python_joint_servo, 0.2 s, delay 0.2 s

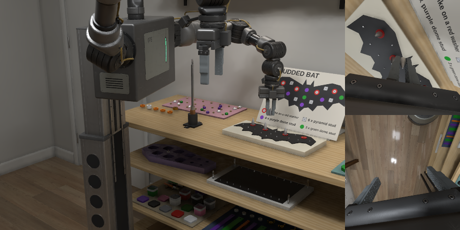R joints -27 142 34 98 -77 44 131, 477 -416 450, 0 0 -100, 0 100 0, 110. L joints 89 58 -106 96 -74 -2 56, 486 453 102, 0 0 -100, 95 32 0, 13. Torso joints 781. Base. Camera 804 -1465 679, -37 88 -29, 92 38 -2
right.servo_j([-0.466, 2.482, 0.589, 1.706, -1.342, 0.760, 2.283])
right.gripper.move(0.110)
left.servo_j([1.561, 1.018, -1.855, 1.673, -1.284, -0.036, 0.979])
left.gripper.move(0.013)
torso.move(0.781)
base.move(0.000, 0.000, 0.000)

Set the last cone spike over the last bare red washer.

right.servo_j([-0.465, 2.484, 0.587, 1.702, -1.344, 0.764, 2.278])
left.servo_j([1.577, 0.733, -1.901, 1.322, -1.256, 0.080, 1.230])
left.gripper.move(0.000)
torso.move(0.780)
